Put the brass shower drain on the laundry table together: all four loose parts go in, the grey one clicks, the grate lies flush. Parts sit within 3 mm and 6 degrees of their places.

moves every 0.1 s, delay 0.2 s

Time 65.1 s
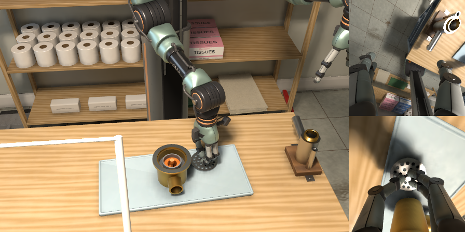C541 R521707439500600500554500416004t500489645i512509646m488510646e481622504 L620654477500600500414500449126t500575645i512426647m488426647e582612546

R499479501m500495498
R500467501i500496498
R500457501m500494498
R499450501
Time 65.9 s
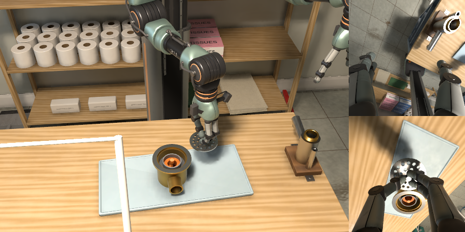C541 R519684439500600499554499416002t500490645i512508646m488510646e478625507 L620654477500600500414500449126t500575645i512426647m488426647e582612546

R458499476
R465507481
R475510487
R488510495
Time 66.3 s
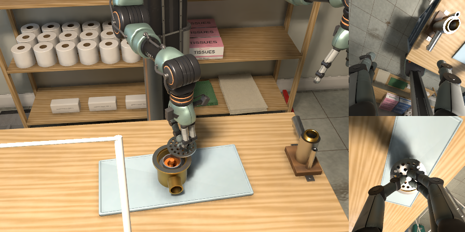C541 R501679427500600500554500416002t500490645i512508646m488510646e465623499 L619654476500600500414500449126t500575645i512426647m488426647e582612546

R496507499
R500504501
R500502501
R500501501
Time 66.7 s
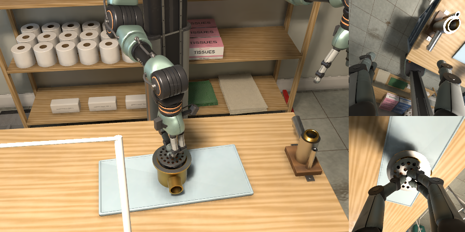C541 R496684425500600500554500416002t500490645i512508646m488510646e461622496 L619654477500600500414500449126t500575645i512426647m488426647e582612546

hold
hold
hold
R500499502498500500500
R500501502497500499500
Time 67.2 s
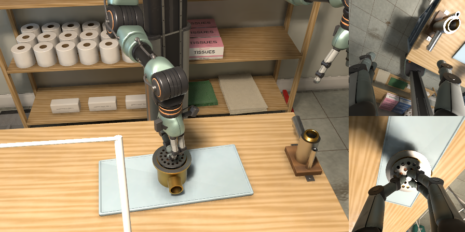C541 R496685424500600500554500416002t500490645i512508646m488510646e461622496 L619654477500600500414500449126t500575645i512426647m488426647e582612546

R499502502
R499502501499500500500
R500503501
R500503501
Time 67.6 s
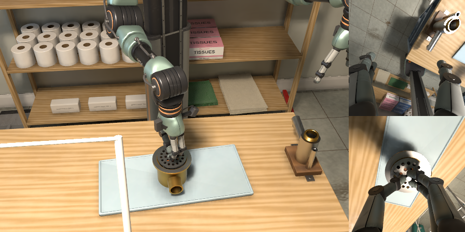C541 R496686425501600498554498416002t500490645i512508646m488510646e460623498 L619654477500600500414500449126t500575645i512426647m488426647e582612546

R500502501
R500502502
R500501502
hold
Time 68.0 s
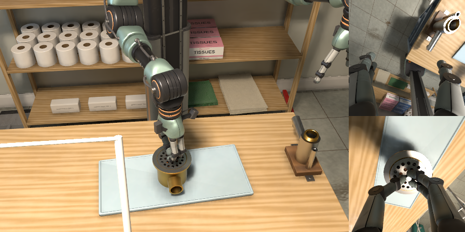C541 R496688424501600497554497416002t500490645i512508646m488510646e461623498 L619654477500600500414500449126t500575645i512426647m488426647e582612546

hold
Rt500504499i500498500m500495498
Rt500501500i500499500m500498500
R500500502t500499500i500501500m500501500
Rt500498500i500502500m500502500
Rt500497500i500504500m500504500
R500499502t500495500i500505500m500505500
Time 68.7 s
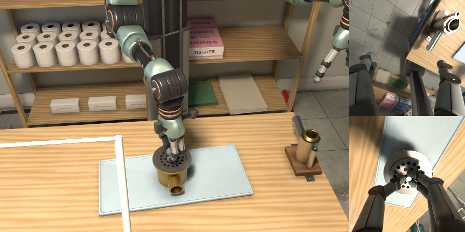C541 R496688424501600497554497416004t500489645i512508646m488511647e461623498 L619654477500600500414500449126t500575645i512426647m488426647e582612546

R500493502t500489501i500512500m500509500
R500486501t500488501m500508500
R499474501501500500500t500494501i500507501m500505500
R499464501502500501500t500499500m500501500
R500461501
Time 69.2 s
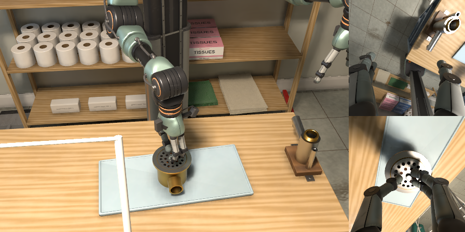C541 R496685424501600497554497416021t500480645i512518646m488519647e461623498 L620654477500600500414500449126t500575645i512426647m488426647e582612546

R500464501501500500500
R500474501501500500500
R500483501
R500492501
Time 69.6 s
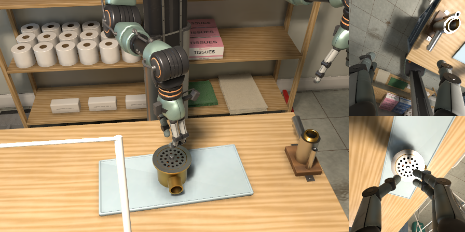C541 R496670425500600499554499416025t500479645i512520647m488520647e459621495 L619654477500600500414500449126t500575645i512426647m488426647e582612546

hold
hold
hold
hold
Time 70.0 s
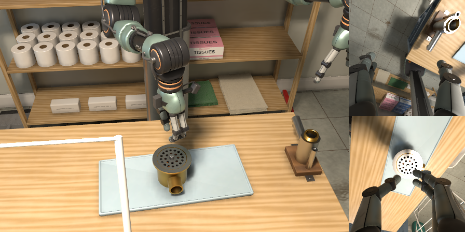C541 R496666424500600500554500416024t500479645i512520647m488520647e459621494 L619654477500600500414500449126t500575645i512426647m488426647e582612546

hold
hold
hold
hold
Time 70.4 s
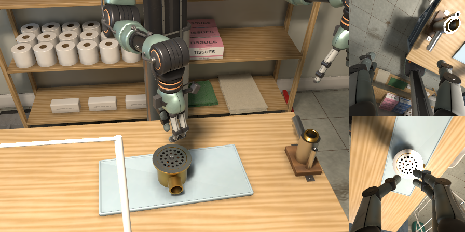C541 R496666424500600500554500416024t500479645i512520647m488520647e459621494 L619654477500600500414500449126t500575645i512426647m488426647e582612546

hold
hold
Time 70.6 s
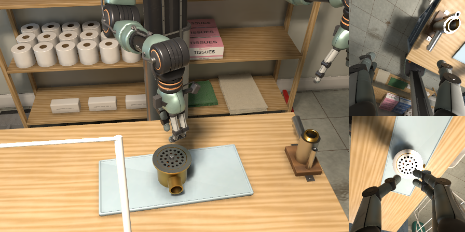C541 R496666424500600500554500416024t500479645i512520647m488520647e459621494 L619654477500600500414500449126t500575645i512426647m488426647e582612546

hold
hold
hold
hold
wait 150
done
